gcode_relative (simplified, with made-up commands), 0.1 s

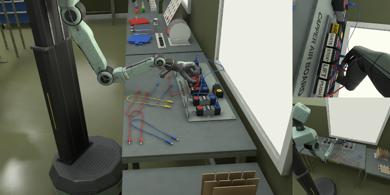R 725 263 79, 82 -24 -52, 32 95 8, 0, tips 22 42 129, 25 66 131, 8 54 75, -14 52 67. Base. Camera 1179 -1266 906, -40 76 -51, 89 45 -4

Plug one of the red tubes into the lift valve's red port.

G91 G1 X-0.3 Y0.2 Z0.0
M100 (thumb) 0.0 1.5 -0.5
M100 (index) 0.1 -1.0 -0.5
